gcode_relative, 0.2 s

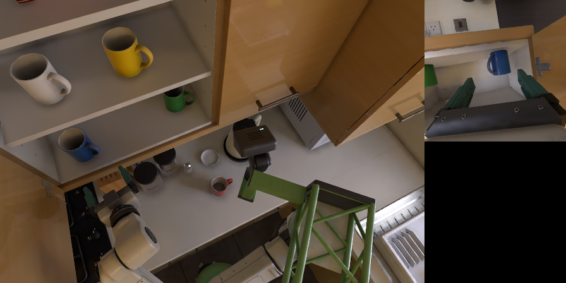R 262 579 614, 53 79 -33, -83 56 0, 94. Camera 149 246 1342, 41 12 -90, 33 -94 3

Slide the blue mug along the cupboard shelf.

G91 G1 X13.2 Y15.1 Z-1.5 A0.0 B0.0 C4.6 S94.0
